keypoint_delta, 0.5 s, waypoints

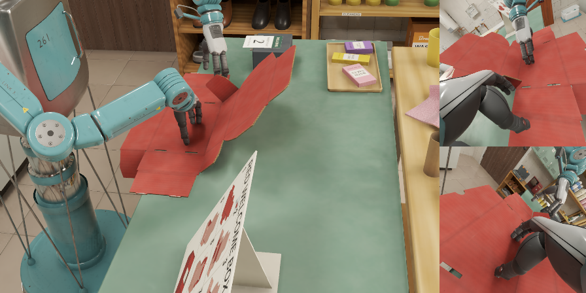R -137 813 1111, 6 100 0, 20 -1 98, 73, tips 16 1 124, 21 88 125, 4 90 125. L -79 770 1320, -16 99 -3, -41 -4 91, 72, tips 15 -3 124, 21 -91 126, 4 -90 125. Base. Camera 1690, -5 62 78, 100 7 0

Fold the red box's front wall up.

R499512497501500506499499497t499503500i500501501m500500500 L381511505607505498549495518t500492501i500510500m500510500 B500500500
